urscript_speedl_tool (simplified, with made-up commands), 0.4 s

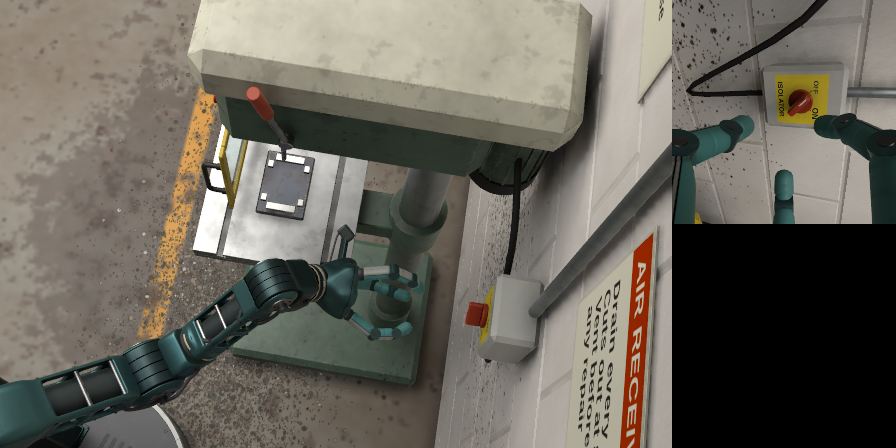R 155 1498 400, 96 25 -16, 12 -82 -57, 60, tips 0 -39 153, 34 19 153, -33 19 152. Camera 2753, 3 94 34, 100 -3 0

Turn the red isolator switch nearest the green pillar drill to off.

halt
